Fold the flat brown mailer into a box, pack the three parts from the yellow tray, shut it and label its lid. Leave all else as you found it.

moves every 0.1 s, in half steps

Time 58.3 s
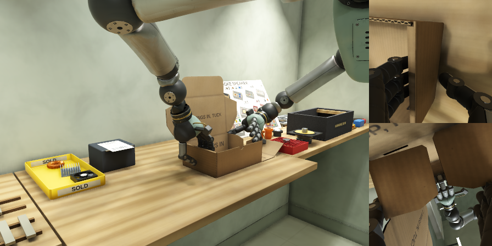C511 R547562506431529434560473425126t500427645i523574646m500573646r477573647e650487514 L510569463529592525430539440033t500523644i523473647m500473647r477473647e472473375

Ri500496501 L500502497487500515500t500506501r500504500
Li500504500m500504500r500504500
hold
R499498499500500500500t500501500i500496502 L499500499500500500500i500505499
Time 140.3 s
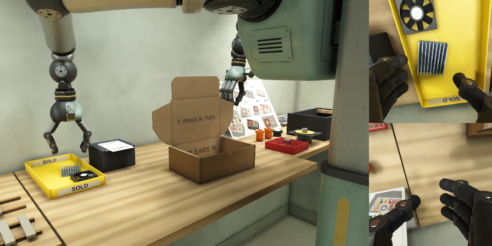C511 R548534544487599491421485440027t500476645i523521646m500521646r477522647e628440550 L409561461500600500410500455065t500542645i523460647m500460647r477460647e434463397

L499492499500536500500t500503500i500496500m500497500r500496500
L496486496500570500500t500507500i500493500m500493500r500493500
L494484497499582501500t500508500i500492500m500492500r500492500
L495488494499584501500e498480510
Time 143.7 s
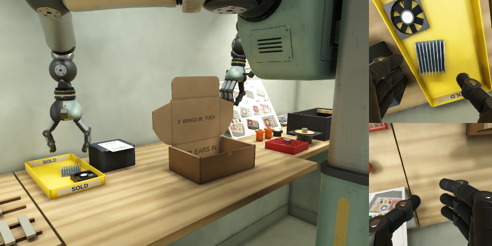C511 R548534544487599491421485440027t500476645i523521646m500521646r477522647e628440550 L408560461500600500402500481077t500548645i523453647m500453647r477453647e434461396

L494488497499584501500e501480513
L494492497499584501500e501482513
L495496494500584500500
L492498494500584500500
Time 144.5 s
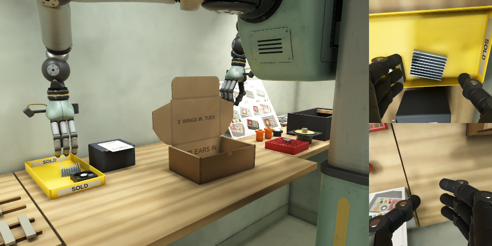C511 R548534544487599491421485440027t500476645i523521646m500521646r477522647e628440550 L404561460500600500450500587080t500550645i523452647m500452647r477452647e434456399

L500500497500518500500
hold
hold
L506492500500464500500t500497500i500502500m500502500r500502500
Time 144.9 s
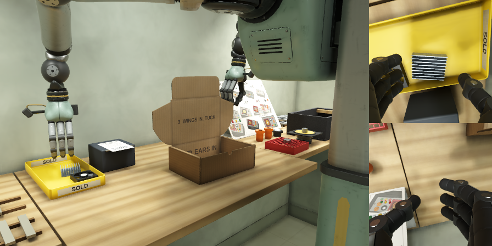C511 R548534544487599491421485440027t500476645i523521646m500521646r477522647e628440550 L404561459500600500458500591080t500550645i523452647m500452647r477452647e434456399

L508488500500430500500i500501500m500501500r500501500e499504499
L511488501500416500500t500490500i500504500m500504500r500504500e499506499
L510488502500416500500t500499500i500502500m500502500r500502500e499508501
L510492502500416500500t500494500i500504500m500504500r500504500e497508503
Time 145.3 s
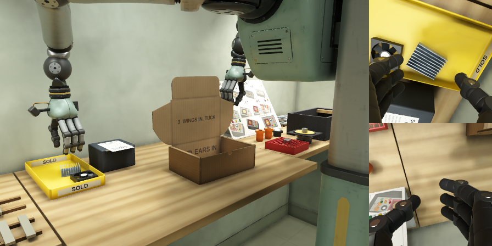C511 R548534544487599491421484440027t500476645i523521646m500521646r477522647e628440550 L406558460500600500415500553072t500544645i523455647m500454647r477455647e434457397

L510496502500416500500t500503500i500501500m500501500r500501500
L511500503500416500500
L514504503501416499500i500499500m500499500r500499500
L514510503501416499500
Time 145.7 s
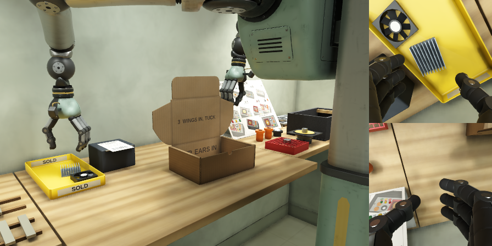C511 R548534544487599491421485440027t500476645i523521646m500521646r477522647e628440550 L408559461500600500400500493073t500546645i523456647m500456647r477456647e434460397

L513514502500424500500
L510508502500452500500
L504500502500482500500
hold
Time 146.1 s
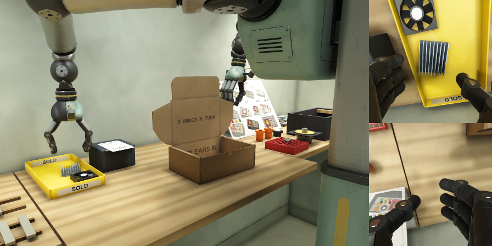C511 R548534544487599491421485440027t500476645i523521646m500521646r477522647e628440550 L409561462500600500409500458074t500546645i523455647m500455647r477455647e434463397

hold
L499492496500536500500t500502500i500498500m500498500r500498500
L496488496500570500500t500504500i500496500m500496500r500496500e503480506
L495486494501582501500m500497500
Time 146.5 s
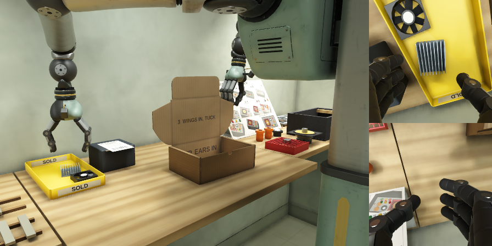C511 R548534544487599491421485440027t500476645i523521646m500521646r477522647e628440550 L409560461500600500402500481077t500548645i523454647m500454647r477454647e434461397

L493488495501584501500r500498500
L493492495499582501500
L493494495499584501500
L492498497500586500500
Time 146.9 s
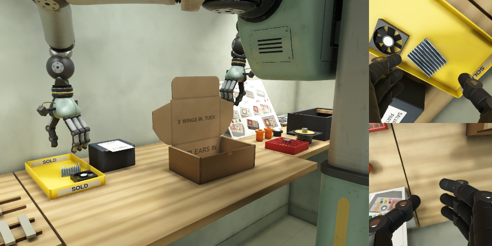C511 R548534544487599491421485440027t500476645i523521646m500521646r477522647e628440550 L407558460500600500410500543080t500550645i523452647m500452647r477452647e434458397

L492504494500584500500
L492510494500582500500e501490513
L490512495500578500500e501492516
L493508495499548501500e501496516
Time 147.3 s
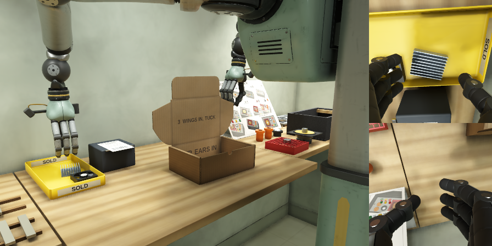C511 R548534544487599491421485440027t500476645i523521646m500521646r477522647e628440550 L405560459501600500445500583080t500550645i523452647m500452647r477452647e434456399

hold
L503500497501502501500
hold
hold
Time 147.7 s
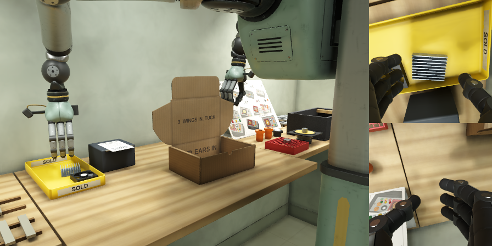C511 R548534544487599491421485440027t500476645i523521646m500521646r477522647e628440550 L404561459500600500457500590080t500550645i523452647m500452647r477452647e434456399

L504492502500464500500t500497500i500502500m500502500r500502500
L508486503500430500500t500494500i500505500m500505500r500505500
L510486502501416499500
L511490501501416499500i500505500m500505500r500505500
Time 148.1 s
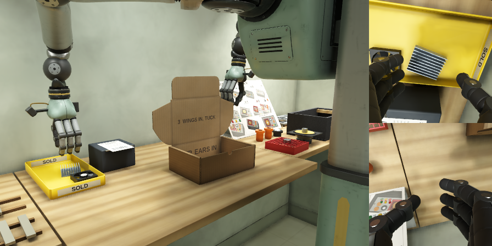C511 R548534544487599491421484440027t500476645i523521646m500521646r477522647e628440550 L405559460500600500425500566073t500546645i523455647m500456647r477455647e434457397

L510492499500414500500i500504500m500504500r500504500
L510494502500416500500
L511500503501414499500t500497500i500502500
L511504503501416499500t500495500i500503500m500503500r500503500e498508507
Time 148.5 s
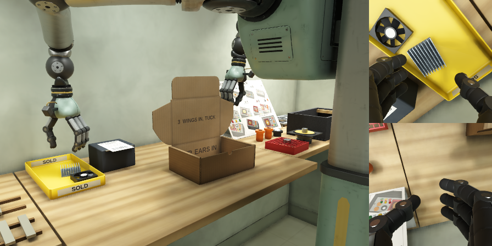C511 R548534544487599491421484440027t500476645i523521646m500521646r477522647e628440550 L407558461500600501400500508068t500544645i523459647m500459647r477459647e434460396

L513510502500414500500t500499500i500501500m500501500r500501500
L513512505500420500500t500498500i500502500m500501500r500502500
L510510502500450500500t500500499i500499500m500499500r500499500
hold
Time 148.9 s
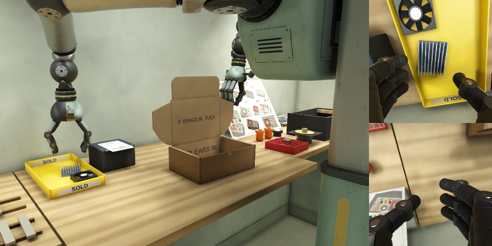C511 R548534544487599491421484440027t500476645i523521646m500521646r477522647e628440550 L409561461499600500410499456064t500542645i523460647m500460647r477460647e434462397

Lr500499500
hold
L501496499500506500500t500502500i500499500m500498500r500498500
L497492497500534500500t500505501i500495500m500495500r500495500
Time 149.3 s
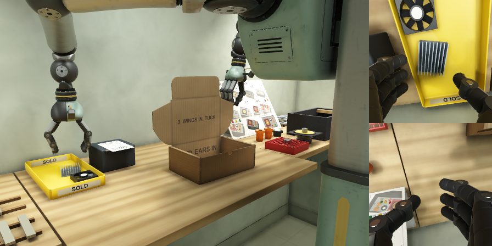C511 R548534544487599491421485440027t500476645i523521646m500521646r477522647e628440550 L409561461499600500410499456065t500542644i523459647m500460647r477460647e434462397

L496486496500566500500t500508501i500492500m500492500r500492500
L493486495500582500500
L495490494500586500500t500505500i500496500
L494492497500586500500
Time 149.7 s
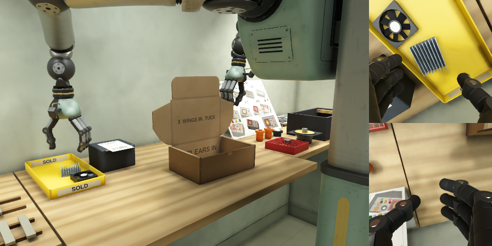C511 R548534544487599491421485440027t500476645i523521646m500521646r477522647e628440550 L407559461500600501401500511079t500549645i523452647m500452647r477452647e434460397

L493494495499586501500e501482513
L493498495499584501500e501480516
L492502494499586501500
L490510495500586500500
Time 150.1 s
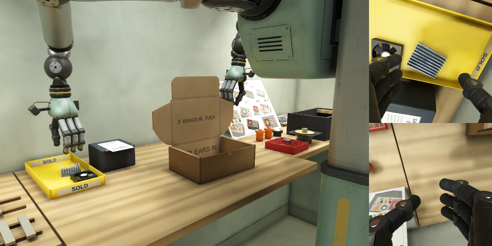C511 R548534544487599491421485440027t500476645i523521646m500521646r477522647e628439550 L406558460500600500422500562081t500550645i523452647m500452647r477452647e434456398

L492516494500578500500
L494508497501550501500
hold
hold
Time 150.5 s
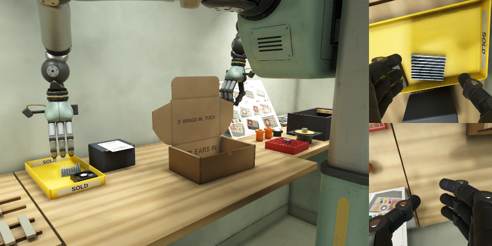C511 R548534544487599491421485440027t500476645i523521646m500521646r477522647e628439550 L404561460500600500458500591081t500550645i523452647m500452647r477452647e434456399

L503498497
L503498497500494500500t500497500i500501500m500502500r500502500
L506494500500464500500m500501500r500501500
L508488500500434500500t500489500i500505500m500505500r500505500
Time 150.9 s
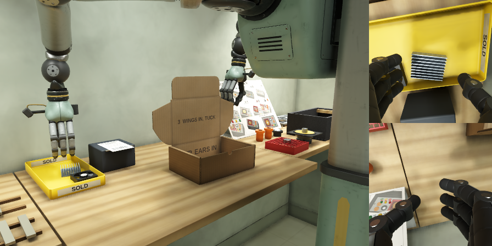C511 R548534544487599491421485440027t500476645i523521646m500521646r477522647e628439550 L404561459500600500453500588079t500549645i523452647m500452647r477452647e434456398

L510486502500418500500t500498500i500503500m500502500r500502500
L510488502501416499500t500495500i500503500m500503500r500503500
L510492502501416499500t500489499i500507500m500507500r500507500
L508496500500416500500t500503500i500500499m500500499r500501500
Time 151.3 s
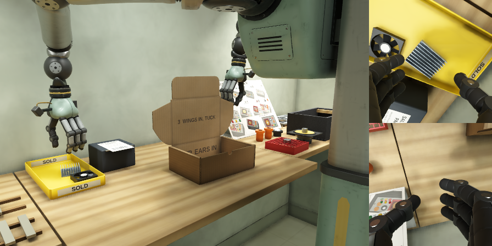C511 R548534544487599491421484440027t500476645i523521646m500521646r477522647e628439550 L406558460500600500411500546071t500544645i523455647m500455647r477455647e434459397

L511500503500416500500t500505500i500499500m500498500r500499500e501508507
L513504502500416500500
L514508503501416499500i500498500r500498500
L513512502501420499500
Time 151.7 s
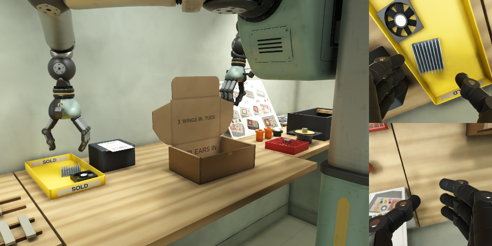C511 R548534544487599491421484440027t500476645i523521646m500521646r477522647e628440550 L408559461500600500403500477073t500546645i523456647m500455647r477456647e434461397

L508510500500450500500
L503502500500482500500
hold
hold
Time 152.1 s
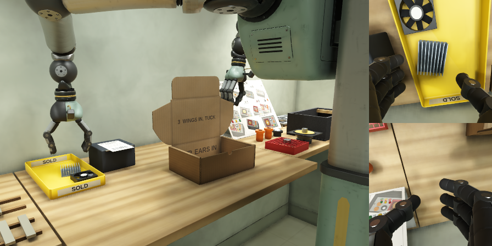C511 R548534544487599491421485440027t500476645i523521646m500521646r477522647e628440550 L409561461500600500410500456074t500546645i523455646m500455647r477456647e434463397

L500492497500536500500t500502500i500498500m500499500r500498500
L496486496500570500500t500504500i500496500m500497500r500496500
L493486495500584500500i500497500e500482508
L493488495500586500500e501480510
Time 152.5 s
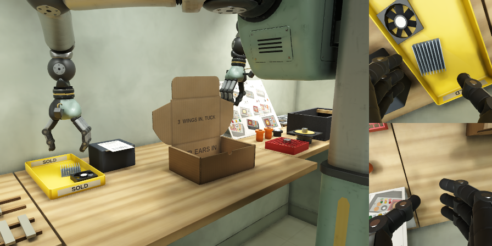C511 R548534544487599491421485440027t500476645i523521646m500521646r477522647e628440550 L408559461500600500400500496078t500549645i523452646m500453647r477453647e434460397

L494492497499584501500e499484511
L494494497500584503500m500499500e500484508
L493498495501584501500
L492502494500586500500
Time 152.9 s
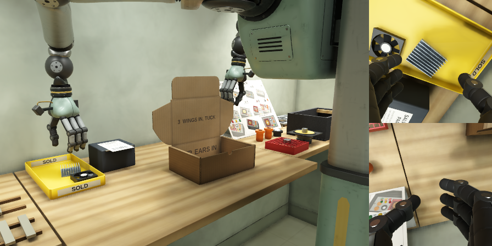C511 R548534544487599491421484440027t500476645i523521646m500521646r477522647e628439550 L406558460500600500417500555080t500550645i523452646m500452647r477452647e434457397

L492512494499586501500
L490512498500578500500
L494510497500550500500
hold
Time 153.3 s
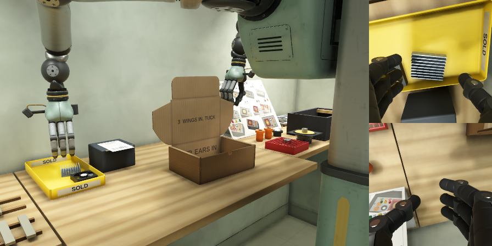C511 R548534544487599491421485440027t500476645i523521646m500521646r477522647e628440550 L404561460501600500456500590081t500550645i523452646m500452647r477452647e434456399

hold
hold
hold
L506492500500464500500t500498500i500502500m500502500r500501500
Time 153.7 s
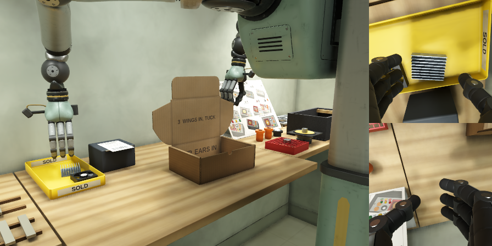C511 R548534544487599491421485440027t500476645i523521646m500521646r477522647e628439550 L404561459500600500457500590081t500550645i523452646m500452647r477452647e434456399

L508486500500430500500t500495500i500505500m500505500r500505500
L511486501500416500500
L510488502500416500500i500505500m500505500r500505500
L510492502501414499500t500497500i500504500m500504500r500504500e501506501
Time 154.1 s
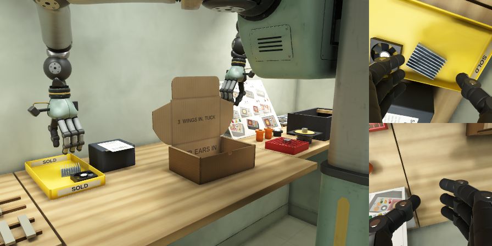C511 R548534544487599491421485440027t500476645i523521646m500521646r477522647e628440550 L405559460500600500415500553072t500546645i523457646m500456647r477456647e434458397

L510496502500414500500
L511498503500416500500t500498500
L514504503500416500500
L513510502501416499500t500492499i500505500m500505500r500505500
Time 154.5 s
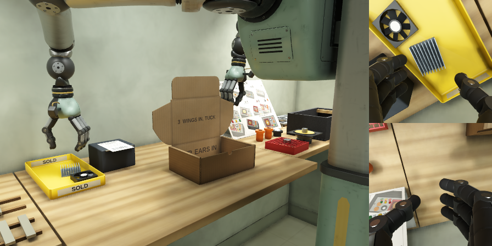C511 R548534544487599491421484440027t500476645i523521646m500521646r477522647e628440550 L407559461500600500400500493068t500544645i523459646m500459647r477459647e434460397

L513514502501420499500t500498500i500501500m500501500r500501500
L508510500500450500500t500494500i500503500m500503500r500503500
Lt500501500i500498500m500498500r500498500
hold
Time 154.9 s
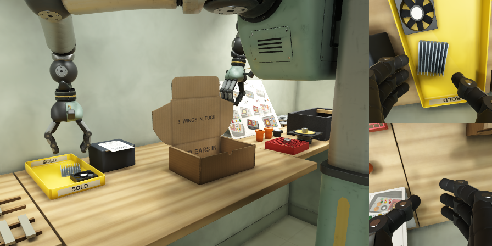C511 R548534544487599491421485440027t500476645i523521646m500521646r477522647e628440550 L409561461500600500410500456061t500540645i523462646m500461647r477461647e434463397

L503496500500500500500
Lm500499500r500499500
L501498499t500501500
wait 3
L502498496
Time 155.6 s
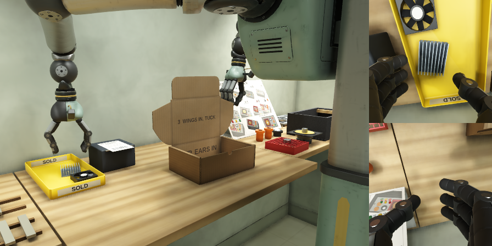C511 R548534544487599491421485440027t500476645i523521646m500521646r477522647e628440550 L409561461500600500410500456064t500542645i523460646m500460647r477460647e434463397

hold
hold
hold
L499492499500536500500t500504500i500497500m500497500r500497500
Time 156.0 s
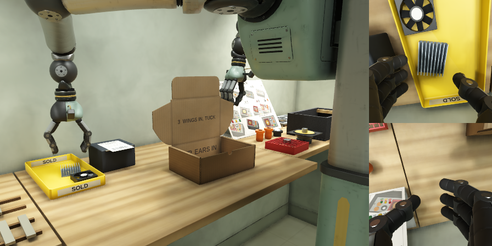C511 R548534544487599491421485440027t500476645i523521646m500521646r477522647e628440550 L409561461500600500409500458064t500542645i523460646m500460647r477460647e434463397

L496486496500570500500t500507500i500493500m500493500r500493500e500484506
L495486494500584500500t500508500i500492500m500492500r500492500e498480507
L495488494501584501500e501482507
Re496500501 L494492497501584501500e500484508
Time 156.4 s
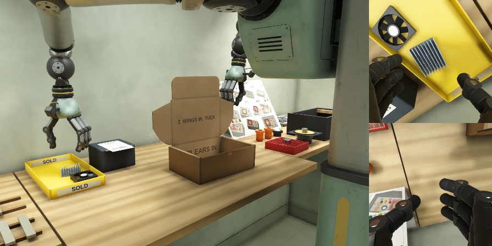C511 R548534544487599491421485440027t500476645i523521646m500521646r477522647e628439550 L408558461500600500401500511078t500548645i523453646m500453647r477453647e434459396

L493496495499586501500
L492500494499584501500
L490500495500584500500
L490512492500586500500
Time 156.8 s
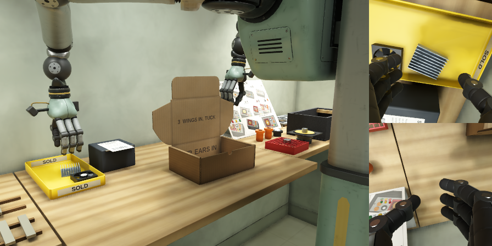C511 R548534544487599491421484440027t500476645i523521646m500521646r477522647e628440550 L405559459501600500432500573080t500550645i523452646m500452647r477452647e434457397

L492514494501580501500
L496508496500550500500
L500502497500518500500
L501498499
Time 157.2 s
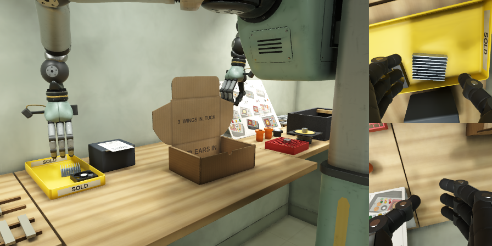C511 R548534544487599491421485440027t500476645i523521646m500521646r477522647e628440550 L404561459501600500458500591080t500550645i523452646m500452647r477452647e434457398

hold
L501496499500494500500t500497500i500502500m500501500r500501500
L506492500500464500500t500495500i500505500m500505500r500505500
L508488500500432500500t500495500
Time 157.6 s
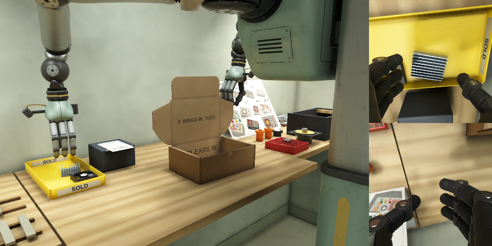C511 R548534544487599491421485440027t500476645i523521646m500521646r477522647e628440550 L404560459500600500442500582075t500547645i523454646m500454647r477454647e434457398

L510486502500418500500i500504500m500505500r500505500e497504500
L510488502500416500500t500494500i500504500e500506503
L508492503500416500500t500502500i500501500m500501500r500501500e500508506
L510496502500414500500t500499500r500501500e498512504
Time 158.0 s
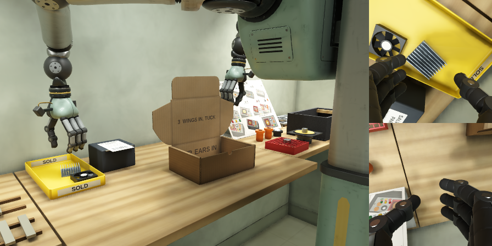C511 R548534544487599491421485440027t500476645i523521646m500521646r477522647e628440550 L406558460500600500408500539069t500544645i523458646m500457647r477457647e434458397

L511500503500414500500t500501500e500512506
L511504503501414499500
L513508502501416499500
L513512502500422500500
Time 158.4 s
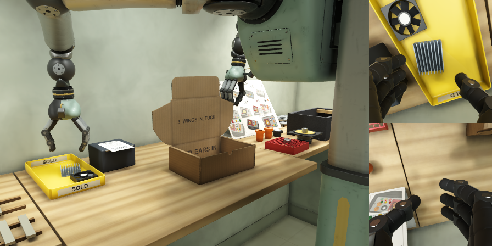C511 R548534544487599491421485440027t500476645i523521646m500521646r477522647e628441550 L408559461500600500403500477070t500545645i523457646m500457647r477457647e434461396

L508510500500450500500
hold
hold
hold
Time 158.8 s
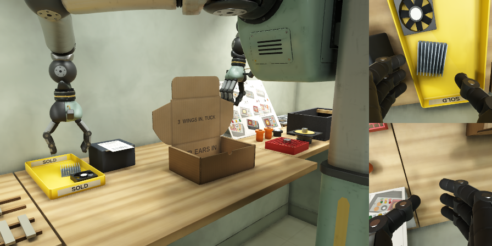C511 R548534544487599491421485440027t500476645i523521646m500521646r477522647e628441550 L409561461500600500410500456070t500545645i523457646m500457647r477457647e434463396

L499492499500534500500t500503500i500496500m500497500r500496500e501476513
L494486497500570500500t500506500i500494500m500495500r500494500e498468513
L494484497501584501500m500495500e501474507
L496490496499584501500
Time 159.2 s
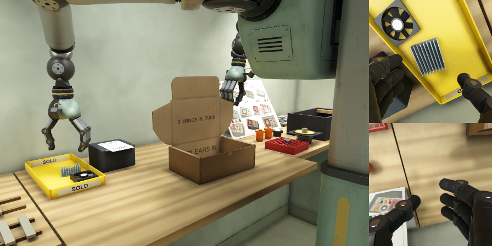C511 R548534544487599491421485440027t500476645i523521646m500521646r477522647e628440550 L408559461500600500400500495078t500548645i523453646m500453647r477453647e434458397

L495492494499582501500
L493496495500582500500
L493498495500582500500
L492502497500584500500
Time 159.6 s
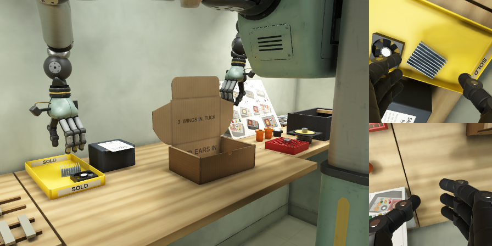C511 R548534544487599491421485440027t500476645i523521646m500521646r477522647e628439550 L406559460501600500420500560080t500550645i523452646m500452647r477452647e434456398

L492510494500584503500
L493514495501578501500
L496508496500550500500
hold
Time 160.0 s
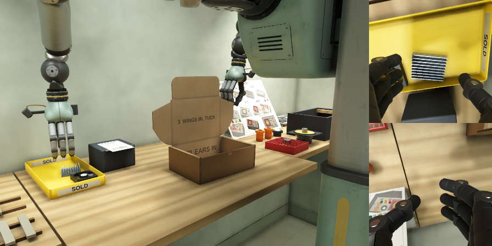C511 R548534544487599491421485440027t500476645i523521646m500521646r477522647e628439550 L404561459500600500455500589080t500550645i523452646m500452647r477452647e434455399

L501498499
hold
L503498497500494500500t500497500i500502500m500501500r500501500
L506492500500466500500t500493500i500505500m500505500r500505500
